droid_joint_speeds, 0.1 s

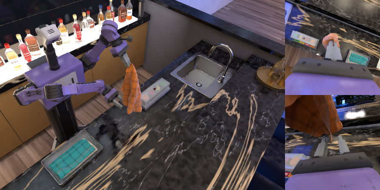R joints 124 -14 66 96 16 94 91, 515 173 217, 96 14 -24, 14 -99 0, 37. L joints 151 23 73 59 60 133 -9, 524 200 551, 51 14 -85, 18 -98 -5, 2. Torso joints 804. Base. Camera 1121 -455 1261, -40 55 -73, 75 65 8

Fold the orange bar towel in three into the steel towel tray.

[0.00, 0.00, 0.00, 0.00, 0.00, 0.00, 0.00, 0.81, 0.00, 0.00, 0.00, 0.00, 0.00, 0.00, 0.00, 1.00, 0.000, 0.000, 0.000, 0.00]
